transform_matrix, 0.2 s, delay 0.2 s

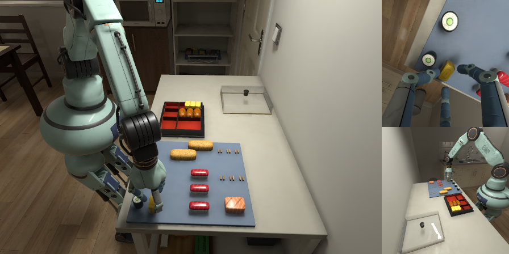R 299 -430 60, -1 0 -100, 100 3 -1, 46, tips 0 -21 147, 31 18 147, -31 18 147. Base. Camera 424 -834 641, -2 79 -62, 100 3 0
matrix: -0.030 1.000 -0.006 0.299 1.000 0.030 0.002 -0.430 0.002 -0.006 -1.000 0.060; gripper: 0.046; thumb: 0.000 -0.021 0.147; index: 0.031 0.018 0.147; middle: -0.031 0.018 0.147
base: 0.000 0.000 0.000

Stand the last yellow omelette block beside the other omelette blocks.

matrix: -0.033 0.999 -0.005 0.299 0.999 0.033 0.001 -0.429 0.002 -0.005 -1.000 0.042; gripper: 0.045
